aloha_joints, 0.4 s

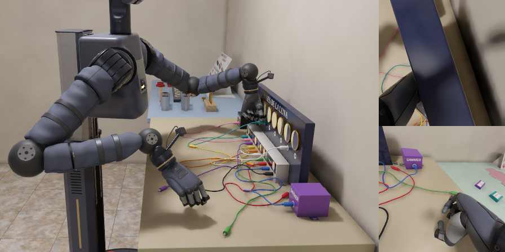R joints -43 43 13 143 10 -65 79, 332 -330 28, 23 26 -94, 77 -64 0, 10, tips 17 29 107, 18 65 107, 7 43 74, -10 40 66, -21 39 59. L joints 47 40 -39 98 56 -102 154, 573 222 108, 40 -59 -71, 25 -67 70, 0, tips 13 -37 105, 18 -57 109, 7 -45 62, -11 -43 56, -22 -41 51. Torso joints 698. Base. Camera 374 -1307 558, -6 95 -30, 100 7 2
[0.821, 0.693, -0.685, 1.716, 0.986, -1.775, 2.692, 0.00, 0.013, -0.037, 0.105, 0.018, -0.057, 0.109, 0.007, -0.045, 0.062, -0.011, -0.043, 0.056, -0.022, -0.041, 0.051, -0.754, 0.744, 0.220, 2.500, 0.175, -1.140, 1.372, 0.10, 0.017, 0.029, 0.107, 0.018, 0.065, 0.107, 0.007, 0.043, 0.074, -0.010, 0.040, 0.066, -0.021, 0.039, 0.059, 0.698, 0.000, 0.000, 0.000]

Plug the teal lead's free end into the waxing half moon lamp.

[0.816, 0.702, -0.687, 1.728, 0.971, -1.749, 2.660, 0.00, 0.021, -0.059, 0.089, 0.024, -0.033, 0.090, 0.007, -0.045, 0.063, -0.011, -0.043, 0.056, -0.022, -0.041, 0.051, -0.747, 0.747, 0.217, 2.496, 0.178, -1.143, 1.372, 0.10, 0.017, 0.029, 0.107, 0.018, 0.065, 0.107, 0.007, 0.043, 0.073, -0.010, 0.040, 0.066, -0.021, 0.039, 0.058, 0.698, 0.000, 0.000, 0.000]
